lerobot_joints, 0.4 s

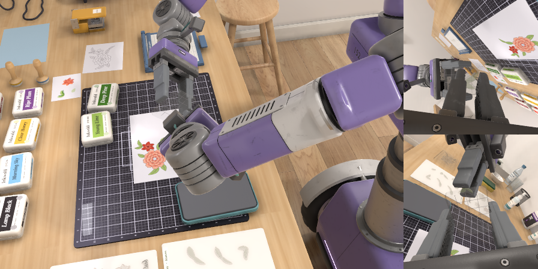R joints 28 70 33 76 33 48 10, 575 1 919, 13 96 -25, 70 10 71, 50. L joints 24 61 22 72 26 60 -79, 562 68 919, 1 -88 -47, 79 29 -54, 18. Torso joints 217. Camera 599 700 1487, -8 -72 -69, -99 15 -5
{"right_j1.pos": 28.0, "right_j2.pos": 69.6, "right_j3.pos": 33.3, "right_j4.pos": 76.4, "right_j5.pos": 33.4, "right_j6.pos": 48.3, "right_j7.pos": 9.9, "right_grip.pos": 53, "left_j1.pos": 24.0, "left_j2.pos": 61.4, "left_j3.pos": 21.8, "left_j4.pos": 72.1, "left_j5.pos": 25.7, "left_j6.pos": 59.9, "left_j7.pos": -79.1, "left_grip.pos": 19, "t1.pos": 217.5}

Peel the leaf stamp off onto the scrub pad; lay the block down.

{"right_j1.pos": 18.8, "right_j2.pos": 65.3, "right_j3.pos": 23.8, "right_j4.pos": 72.6, "right_j5.pos": 25.9, "right_j6.pos": 46.1, "right_j7.pos": 16.9, "right_grip.pos": 42, "left_j1.pos": 18.5, "left_j2.pos": 56.3, "left_j3.pos": 15.2, "left_j4.pos": 77.5, "left_j5.pos": 19.4, "left_j6.pos": 53.0, "left_j7.pos": -74.2, "left_grip.pos": 15, "t1.pos": 217.5}
